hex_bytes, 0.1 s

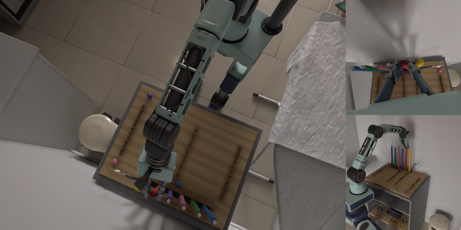R -67 763 -72, -13 82 -56, -97 1 24, 24. Base. Camera 1100, -1 97 22, 100 1 0

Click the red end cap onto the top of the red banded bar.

800800800800800800C49800800800
